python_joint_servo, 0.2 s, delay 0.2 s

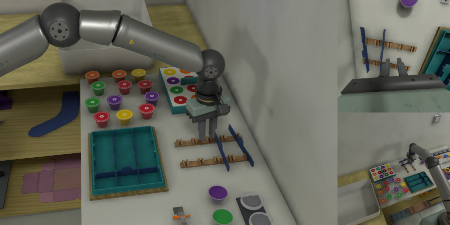R joints -3 59 -11 56 10 64 67, 734 -30 82, 4 0 -100, -96 -26 -3, 20. Torso joints 501. Camera 471 -909 843, 14 79 -60, 99 -17 1
arm.servo_j([-0.044, 1.022, -0.190, 0.982, 0.179, 1.116, 1.177])
arm.gripper.move(0.020)
torso.move(0.501)

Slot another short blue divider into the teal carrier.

arm.servo_j([-0.037, 1.208, -0.229, 0.631, 0.231, 1.262, 1.449])
